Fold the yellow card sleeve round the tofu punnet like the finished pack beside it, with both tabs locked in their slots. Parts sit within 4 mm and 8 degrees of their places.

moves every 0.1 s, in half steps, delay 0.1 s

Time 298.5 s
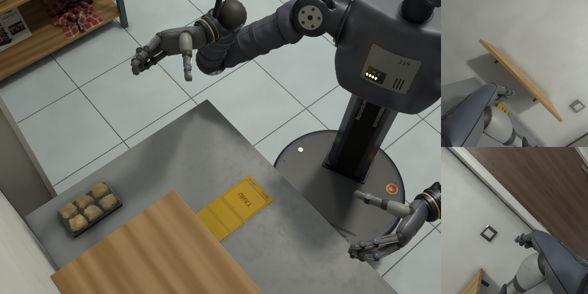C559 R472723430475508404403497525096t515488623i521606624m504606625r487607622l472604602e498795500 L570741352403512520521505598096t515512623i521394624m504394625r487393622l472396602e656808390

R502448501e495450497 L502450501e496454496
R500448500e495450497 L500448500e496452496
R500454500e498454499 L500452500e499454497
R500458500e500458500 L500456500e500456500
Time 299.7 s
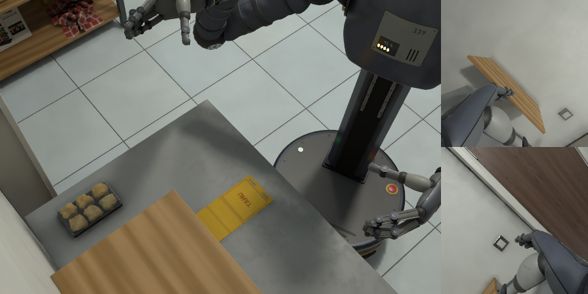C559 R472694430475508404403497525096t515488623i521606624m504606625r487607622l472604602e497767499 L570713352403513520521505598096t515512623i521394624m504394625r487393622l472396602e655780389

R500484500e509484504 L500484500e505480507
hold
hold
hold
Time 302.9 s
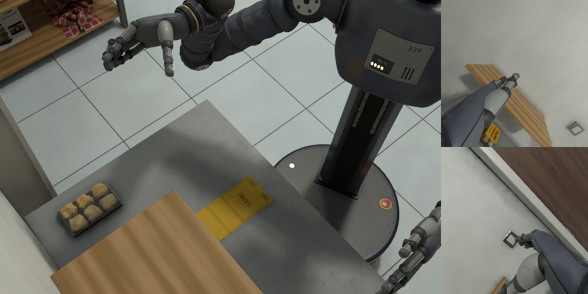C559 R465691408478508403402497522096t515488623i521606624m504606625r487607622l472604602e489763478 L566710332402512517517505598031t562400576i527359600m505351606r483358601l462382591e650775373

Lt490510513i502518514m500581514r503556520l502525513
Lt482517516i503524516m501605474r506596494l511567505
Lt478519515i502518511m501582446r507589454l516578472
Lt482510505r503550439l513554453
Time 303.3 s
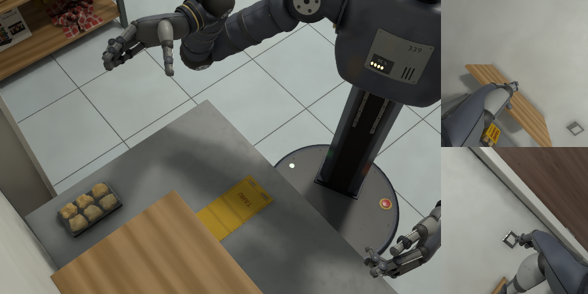C559 R465691408478508403402497522096t515488623i521606624m504606625r487607622l472604602e489763478 L566710332402512517517505598000t547412591i528383619m505446606r489435614l469428605e650775373

Lt489507502i500502500r501511459l507517458
Lt497503499i500499499m500500493l503500484
Lt500503501i500500499m500499495r500499496l501500494
Rt507504501i500503499m500501500 Lt500502500i501497498m500499495l500500498
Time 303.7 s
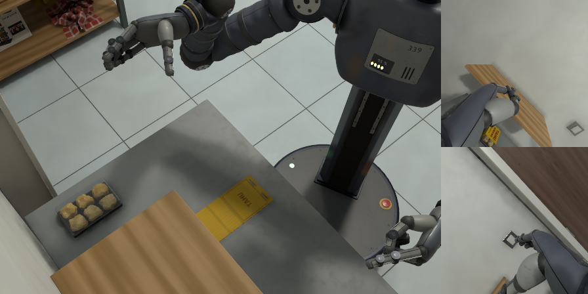C559 R465691408478508403402497522096t515488623i521606624m504606625r487607622l472604602e489763478 L566710332402512517517505598000t533421594i528392623m505461568r490463560l478463558e650775373

Rt537527501i501509496m500509499r500504499 Lt500501500i501497498m500499497
Rt558557487i503525486m500522495r499513495l497504497 Ll500499499
Rt552583467i505531479m500539482r496528485l494509493
Rt513589453i505531475m500536479r495531480l490516486 Li500496498l500499499
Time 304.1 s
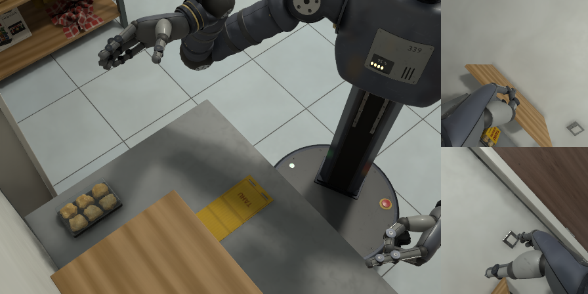C559 R465691408478508403402497522083t562523620i523620617m504621623r487615619l471605602e489763478 L566710332402512517517505598000t533422594i529394624m505460564r490462559l478463556e650775373

Rt487564462l491516485
Ri501505495m501507493l494508492 Lt499500500
Rt490510495i500496504m501500500r500503497l497503496
Rt496503499i498478515m500488509r501496503l499500499
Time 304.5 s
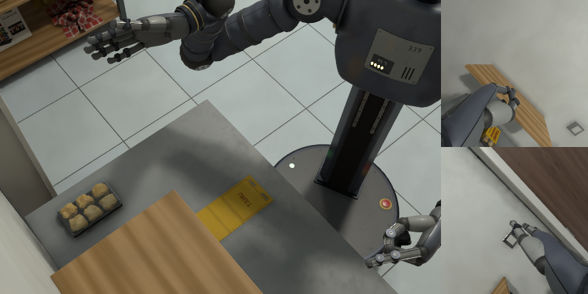C559 R465691408478508403402497522032t562600576i527643598m504651604r482642601l462618591e489763478 L566710332402513517517505598000t533422594i528394624m505460564r490462559l478462555e650775373

Rt501498502i497456514m500464515r502477513l501492504
Rt502497503i497447503m500447509r503453513l504473508
Rt504496502i498460493m500452500r503451504l506458502
Rm500468492r502461494l505464495
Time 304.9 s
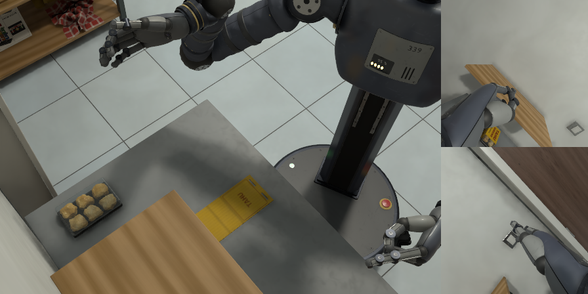C559 R465691408478508403402497522000t562598578i523592611m504606618r485608615l464599600e489763478 L566710332402512517517505598000t532422594i528394624m505460564r490462559l478462555e650775373

Rt503498500i500494496
Rt501499501
Rt500499501r500496498l500496497
R502512496504498502500 L497508505496504498500
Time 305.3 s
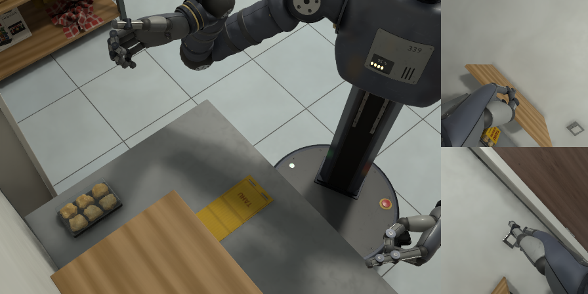C559 R465691408478508403402497522000t565596579i523581605m504585611r487580607l468571593e489763478 L566710332402512517517505598000t532422594i528394624m505460564r490462559l478462555e650775373

R503532490512492504500 L492524514489508494500
R505554482521486507500 L488542526482514490500
R507572479528484511500 L484552534476520489500
R509582475530482512500e528524549 L481560540473524487500
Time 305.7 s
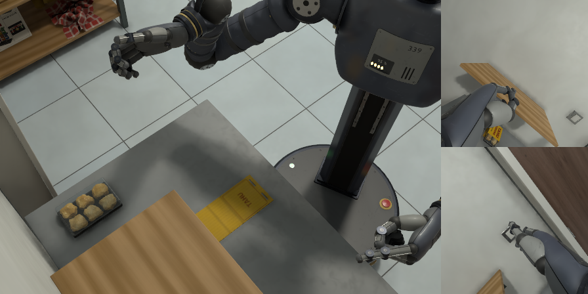C559 R466700405484518403401491514000t564596580i523581605m504585611r486578606l468568591e492766481 L564716336404519522525513596000t532422594i528394624m505460564r490462559l478462555e653777375

R508584473531480510500 L481562540472524485500
R508584473533480511500 L481562540472522485500
R508584473533480511500 L479562539473522487500
R508584473533480511500 L478562540473524487500
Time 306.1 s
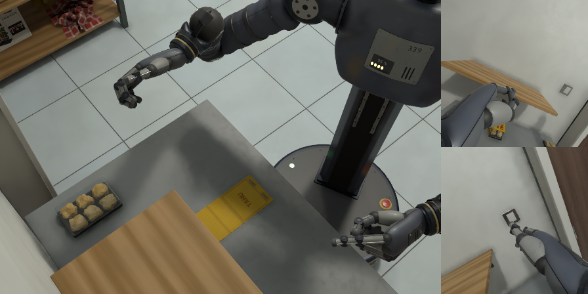C559 R468719399495539408402481497000t564596580i523581605m504585611r486578606l468568591e497770491 L560730345412534532543528586000t532422594i528394624m505460564r490462559l478462555e661779377

R511582472530482512500e503492536 L480562541472524485500
R511584472530482512500 L481562540472522485500
R509584471533480511500 L480562541471522487500
R509584471533480511500 L478562540472524485500
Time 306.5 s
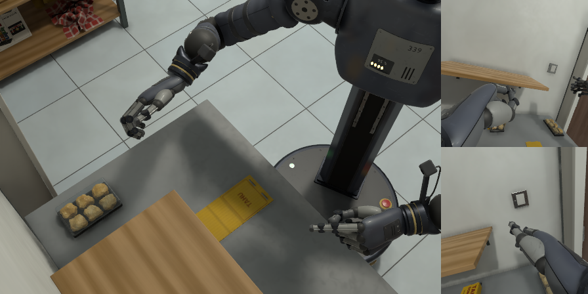C559 R470737394503559420405476478000t564596580i523581605m504585611r486578606l468568591e498769498 L556744354422550538559539570000t532422594i528394624m505460564r490462559l478462555e666779378

R509584471530480512500 L478562540474524486500
R509584471530482512500 L478562540474522486500
R510584469533482511500 L479562543471522487500
R512584470533480511500 L479560543471524487500
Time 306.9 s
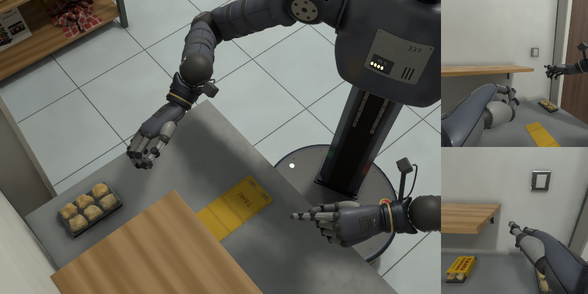C559 R472756388508577437412476459000t564596580i523581605m504585611r486578606l468568591e496766500 L551758363435566538574544550000t532422594i528394624m505460564r490462559l478462555e667778377

R512584470531480510500 L480562541474524486500
R510584469530480512500 L479562543474522486500
R510584469532480513500 L479562543472522485500
R512584470533482511500 L479562543471522487500
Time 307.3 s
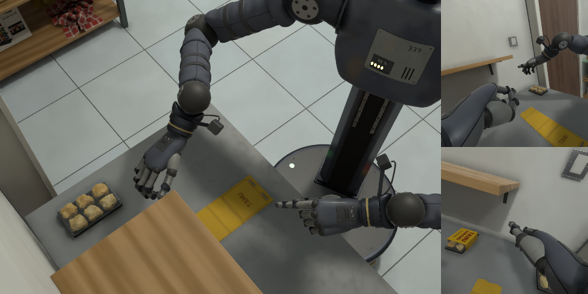C559 R475775382509590458421480441000t564596580i523581605m504585611r486578606l468568591e492763495 L547772372449579533586544527000t532422594i528394624m505460564r490462559l478462555e665777376

R512586470531482510500 L479562543473522487500
R513586468530480512500 L479562543474524486500
R513586468530480512500 L478562545472524485500
R512586470530482512500 L478562545471522487500
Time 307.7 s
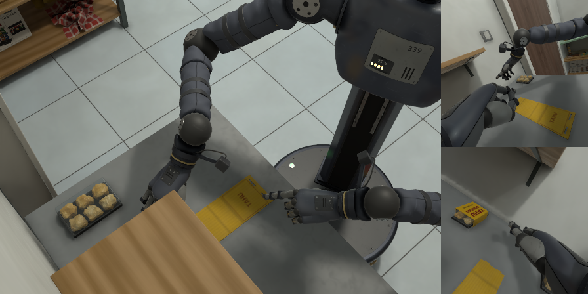C559 R477794376506598481432490427000t564596580i523581605m504585611r486578606l468568591e492765484 L543786381462590523592538503000t532422594i528394624m505460564r490462559l478462555e660777375

R511588472528482511500 L478562545471522487500
R510578478521486507500 L479564543472522485500
R506562489510494503500 L480564546474522486500
R503540499 L480564546473522487500
